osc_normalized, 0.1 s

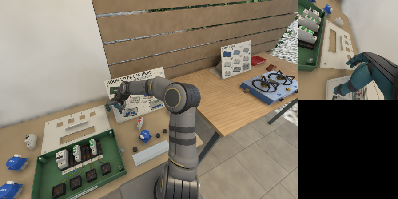R 544 102 152, -1 -2 -100, 63 77 -2, 64, tips 12 1 105, 18 78 106, 4 78 105. Base. Camera 14 124 731, 64 -30 -70, -43 -90 0

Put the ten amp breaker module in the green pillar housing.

[-0.038, -0.070, -0.002, 0.002, -0.001, 0.189, -0.61, 0.000, 0.000, 0.000, 0.000, 0.000, 0.000, 0.000, 0.000, 0.000, 0.000, 0.000, 0.000]
